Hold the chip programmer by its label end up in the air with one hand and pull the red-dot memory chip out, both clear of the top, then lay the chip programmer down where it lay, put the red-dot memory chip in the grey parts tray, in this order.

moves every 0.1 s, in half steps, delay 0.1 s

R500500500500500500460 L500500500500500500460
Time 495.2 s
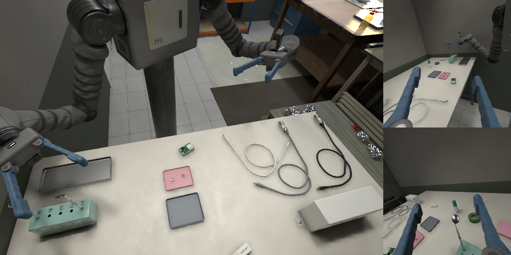C551 R426603289580507441440513421124e386651391 L551605395426507433439533572124e567638506

R506500502502498501460 L492508493503500499460
R515498505507496504460 L481518481508498496460
R531498508512492508500 L461534464515498492500
R547496511517488512500 L445548449523496488500
R561498513518484514460 L432558438528496486460
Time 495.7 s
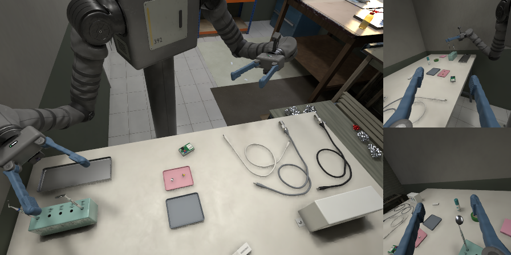C551 R430603290582512444442515420098e384650390 L546609391426513434439530573098e568638505

R567498515520482517460 L427558434528496484469e513502445
R571502515520482517460 L423556433528496484500e511504432
R575504514520484517460 L423554433528496484500e510504423
R579506515519484519482 L421554432530496485500e508500416
R582508514517484518500 L422554435530496485500e507498408
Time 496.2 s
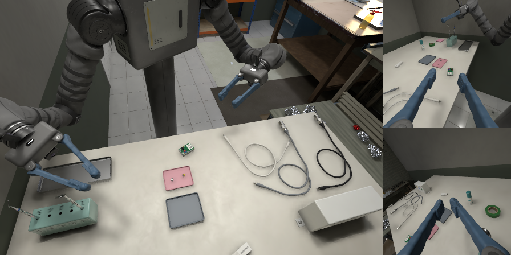C551 R446603293585530458451521415013e376643379 L529622376431535437441521578054e570638492

R584512514517484520500 L422556437530496485500e500496401
R584516513517486520500 L421556439531496483500e495494398
R584518514515488519500 L423560439531496483500
R584522514513488519500e516462432 L426566442531496483500
R576524512511490518500e520466437 L436568450531498483500
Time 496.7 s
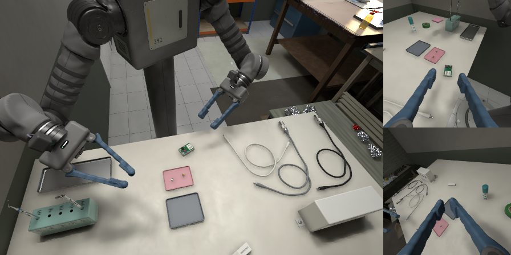C551 R465607296583548472457525413013e374634363 L511635362437557447441509580054e570637470

R566522509509492518500e522470446 L447566462528498484500
R552520508506494513500 L464558474523498487500
R540514507505496510500 L476548484516498490500
R524510504 L488532492511500493500
R512506502 L495516496
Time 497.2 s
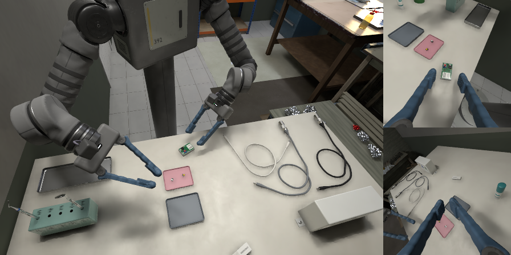C551 R478611298578559480458525413013e378627351 L501648355445572458440501580054e567635453

hold
hold
hold
L500502500
L497508497
L493516496
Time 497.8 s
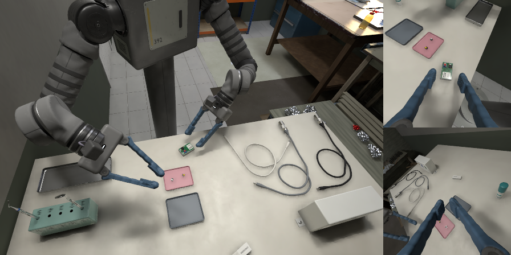C551 R479612298578560480458526413013e379627351 L501649355445573460441500580054e567634452

L490524492
L488532492
L488532492
L490530492
L494522494
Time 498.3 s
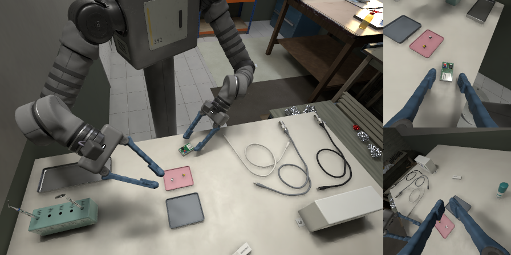C551 R479612298578560480458526413013e379627351 L499655353445573460441500581054e564636452

L495518496
hold
hold
hold
L500500500500500500470
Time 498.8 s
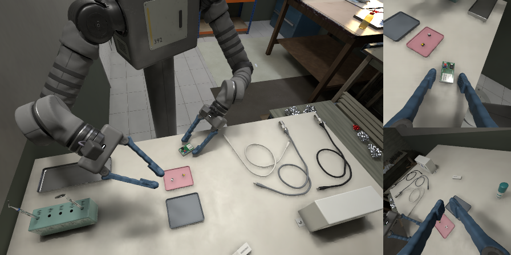C551 R479612298578560480458526413013e379627351 L498658352445573460441500580054e563637452

hold
hold
hold
hold
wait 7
R510504503501498504500 L500482494502496501500e497498491
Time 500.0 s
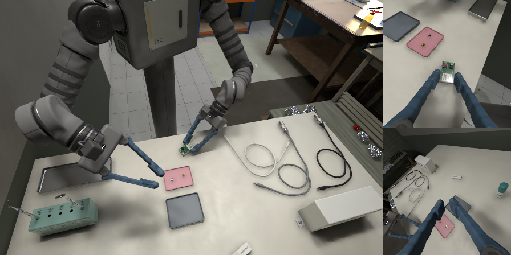C551 R479612298578560480458526413013e379627351 L498658352445573460441500580033e563637452

R520510504502498507500 L499462485504494501500e495490475
R534520507503498511500 L495444465511484504500e496476446
R544530508504498514500 L491436443519476506500e503452419
R549536512505498516500 L489436419524470510500e497436398
R546540513505498518500 L487438403526468511500e493422391
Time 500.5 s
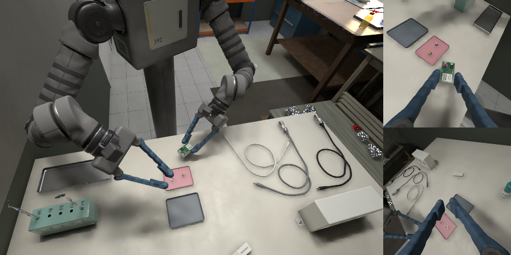C551 R485616299573566483458524413013e381625347 L497648345448575460432492573033e562633444

R542544514503500518500 L486446393524468510500e474424391
R535548516500502519500 L485452390523468507500e468420397
R529546516501504517500 L486464401521470507500e466426411
R518540514499504515500e509490486 L487472416517474506500
R511532512499504510500e499486489 L491482436513480506500
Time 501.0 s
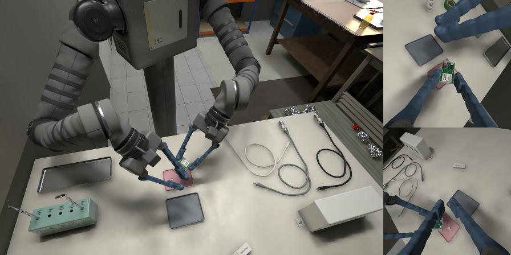C551 R494626302563576483454519413013e388622341 L494638322451579463419474552033e557615420

R506524508499504508500e492484491 L494488454509484505500
R503514505e496490494
Re496496499
L501500498
R500500500
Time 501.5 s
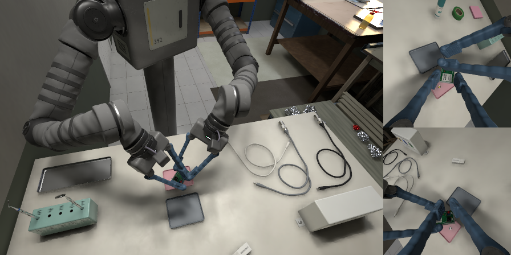C551 R495630304559579482451517414013e387619339 L493636314453580464415469543033e552609413

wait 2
R501504503
R501508504
R500514506
R498518508
R498518508
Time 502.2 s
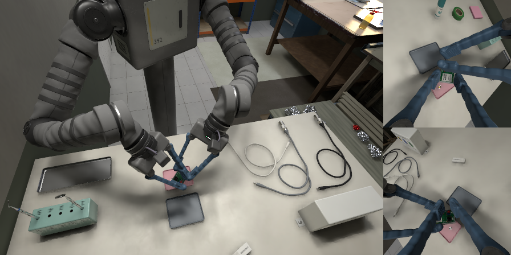C551 R495631304559579482451517414013e387620339 L493636314452580463415469543033e552609413

R496516505
R497514503
R497510503
R499506502
R499504502
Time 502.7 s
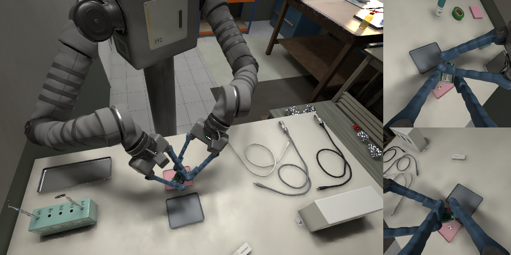C551 R494635306559579482451517414013e386622341 L493636314452580463415469543033e552609413

hold
hold
hold
R500500500500500500494
hold
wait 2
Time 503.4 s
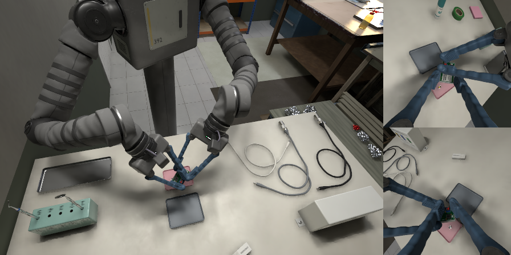C551 R494635306559579482451517414012e385622342 L493636314453580463415469543033e552609413

hold
R500502500 L500500500
R500500500
R501498498
R501496498
R503494499
R503490497
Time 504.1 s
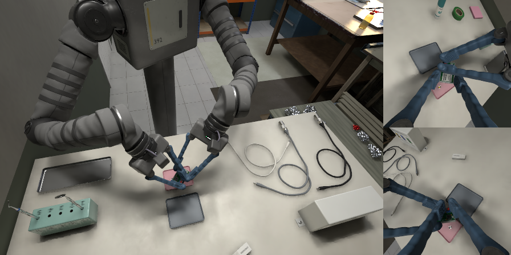C551 R494635306559579482451517414008e386622341 L493636314453580463415469543033e552609413

R503488497
R501486496
R502486494
R502484494
R504484495
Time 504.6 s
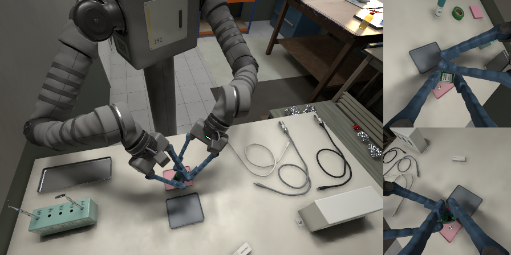C551 R495632305559579482451517414008e386620340 L493636314453580463415469543033e552609413

R503486497
hold
hold
hold
R501492496498498499500 L503504518496506499500
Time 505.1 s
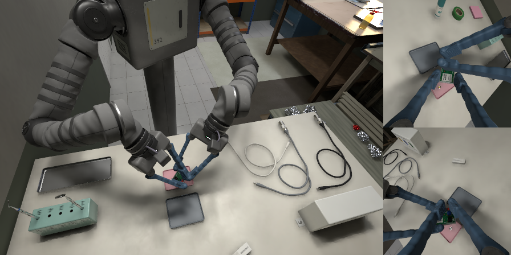C551 R495630304559579482451517414008e387619338 L493636314453580463415469543033e552609413

R502484494 L507508538490512497500
R504478487496494501500 L511518571483522494500
R506482481493492502500 L513528595479528493500
R506494475489490501500 L515538610477532493500
R507510473488490498500 L514544612477534493500
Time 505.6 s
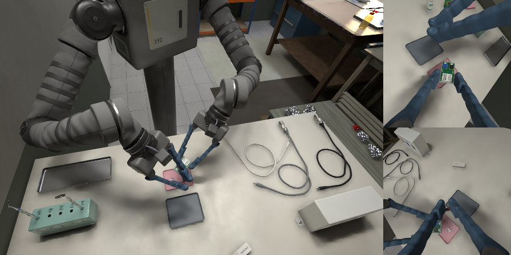C551 R496627301560578482455514412008e388617337 L495639327451578461421479557033e559616422

R504524474489490496500 L513548603477532493500
R504532476489490496500e498524520 L512550588479530493500
R502538480489492494500 L509548570481526494500
R502540482491492495500 L506546552485524495500e511532563
R501536485491494495500 L503542537489518496500e504526547
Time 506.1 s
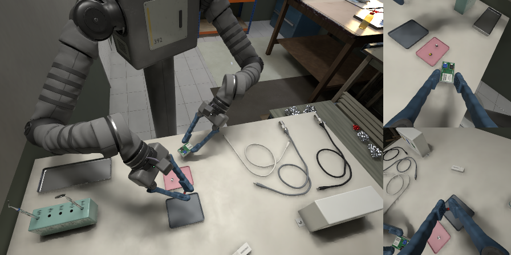C551 R497633296563575480462508408008e388620339 L497650348446574459435495576033e570626443

R501530490493494496500 L503538524490514497500
R502524494495496496500 L502532513
R501518496494496498500 L501526509
L501518503
hold
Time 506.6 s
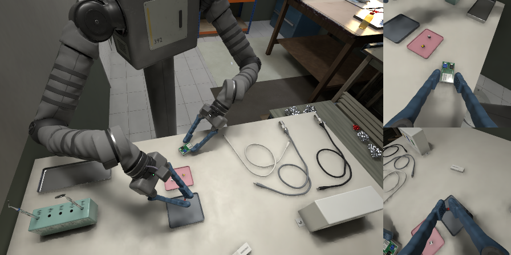C551 R497639294566572479466504406008e386624343 L498657352444573460441500581033e570631451

hold
hold
L500500500500500500516
hold
hold
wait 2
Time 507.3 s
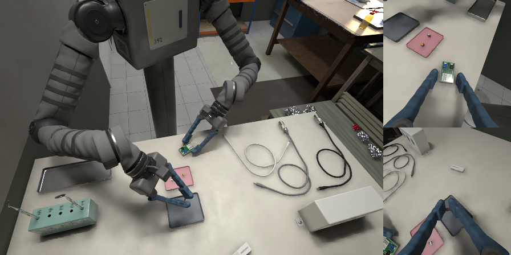C551 R497639294566572479466504406008e386624343 L498658352444573460441500581050e570631451

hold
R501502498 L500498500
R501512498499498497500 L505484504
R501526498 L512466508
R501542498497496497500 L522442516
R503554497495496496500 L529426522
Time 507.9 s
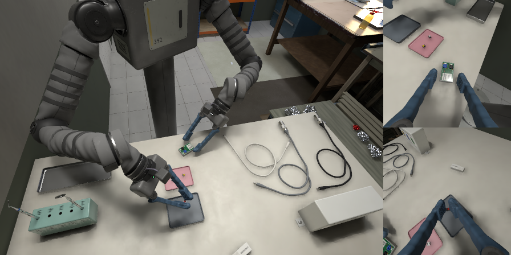C551 R497642294567571479467503406008e386625345 L499654353444573460441500581050e571630452

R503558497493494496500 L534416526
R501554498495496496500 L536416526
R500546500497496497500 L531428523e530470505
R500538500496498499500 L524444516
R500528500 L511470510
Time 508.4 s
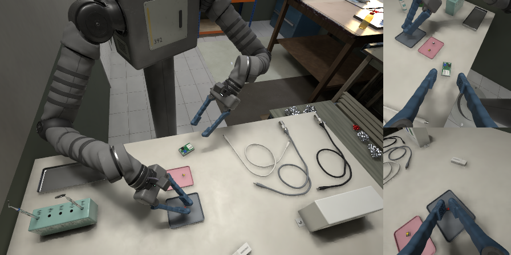C551 R498653293570569479471501404008e385631350 L507637358445573459441500581050e579622453

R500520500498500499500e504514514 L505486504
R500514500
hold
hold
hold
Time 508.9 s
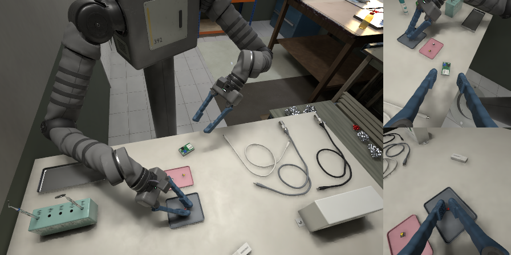C551 R498657293570568479471500404008e385633353 L508634359444573460441500581050e581620453

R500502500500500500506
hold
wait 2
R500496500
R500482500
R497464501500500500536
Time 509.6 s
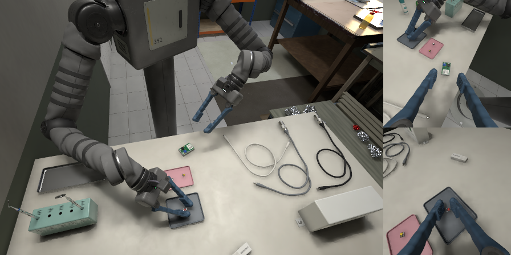C551 R498657293570568479471500404014e385633353 L508634359444573460441500581050e581620453

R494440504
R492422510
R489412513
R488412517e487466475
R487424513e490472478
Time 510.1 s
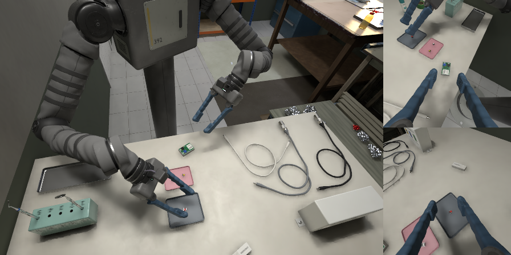C551 R497644295570568478471500404050e383628348 L507634359444573460441500581050e581620453

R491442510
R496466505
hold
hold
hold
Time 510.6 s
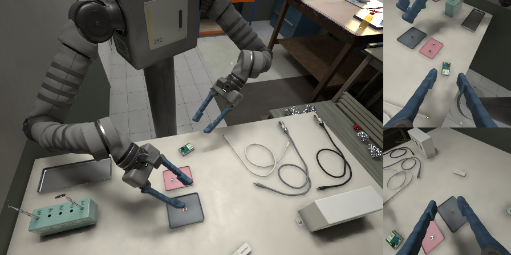C551 R495632297570568479471500404050e382623345 L508634359444573460441500581050e581620453

hold
hold
hold
hold
hold
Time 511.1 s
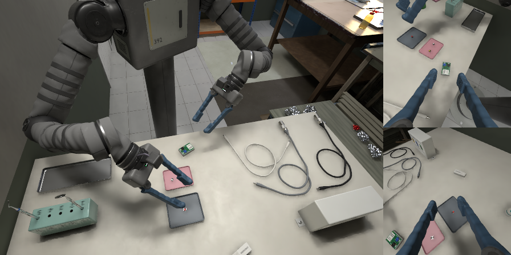C551 R495632297570568479471500404050e382623345 L507634359444573460441500581050e581620453

hold
hold
hold
hold
hold
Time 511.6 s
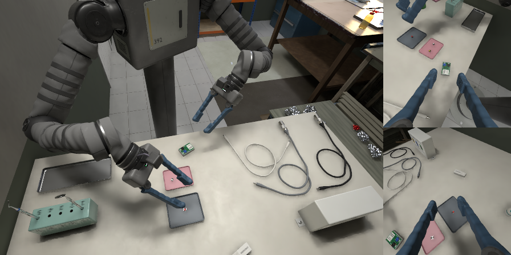C551 R495632297570568479471500404050e382623345 L508634359444573460441500581050e581620453

done
